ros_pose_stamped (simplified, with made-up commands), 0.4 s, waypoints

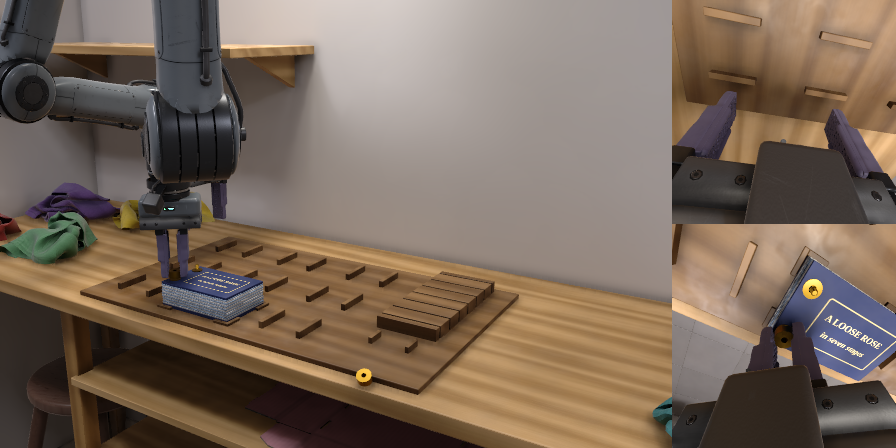R 115 93 72, 0 0 -100, 92 -39 0, 19. L 242 310 91, 0 0 -100, -89 -45 0, 94. Base. Camera -214 -990 452, 49 83 -27, 86 -51 0
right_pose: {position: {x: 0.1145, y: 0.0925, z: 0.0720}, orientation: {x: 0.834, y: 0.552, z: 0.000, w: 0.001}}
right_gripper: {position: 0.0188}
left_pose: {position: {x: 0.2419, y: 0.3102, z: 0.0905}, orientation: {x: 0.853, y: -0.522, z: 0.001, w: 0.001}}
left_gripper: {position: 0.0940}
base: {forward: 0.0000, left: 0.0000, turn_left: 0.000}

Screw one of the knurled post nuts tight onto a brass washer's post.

right_pose: {position: {x: 0.1162, y: 0.0914, z: 0.0710}, orientation: {x: 0.987, y: 0.161, z: 0.002, w: -0.002}}
right_gripper: {position: 0.0118}
left_pose: {position: {x: 0.2429, y: 0.3105, z: 0.0911}, orientation: {x: 0.851, y: -0.525, z: 0.001, w: 0.003}}
base: {forward: -0.0002, left: -0.0002, turn_left: 0.000}
